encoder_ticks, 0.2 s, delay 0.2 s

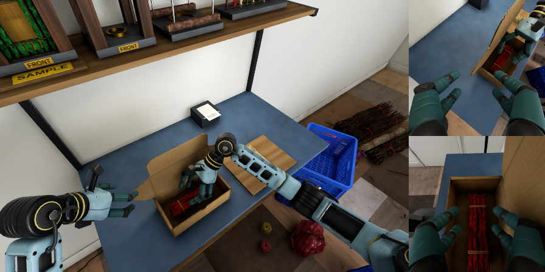R joints 50 16 -32 76 -108 91 -143, 559 -36 100, 1 64 -77, 100 -2 0, 56, tips 19 -37 131, 19 36 131, -19 36 131, -19 -36 131. L joints 64 31 -31 82 -105 95 -109, 600 157 233, 29 -52 -80, -82 -57 8, 57, tips 19 37 131, 19 -37 131, -19 -37 131, -19 37 131. Torso joints 655. Base. Camera 271 112 743, 55 -40 -74, -58 -81 0
2620,2236,1681,2918,820,3080,416,56,19,-37,131,19,36,131,-19,36,131,-19,-36,131,2781,2404,1698,2986,851,3132,809,57,19,37,131,19,-37,131,-19,-37,131,-19,37,131,655,0,0,2048

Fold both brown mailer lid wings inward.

2598,2340,1774,3104,845,3162,612,58,19,-37,131,19,37,131,-19,37,131,-19,-37,131,2799,2368,1672,2946,828,3110,805,57,19,37,131,19,-37,131,-19,-37,131,-19,37,131,656,0,0,2048
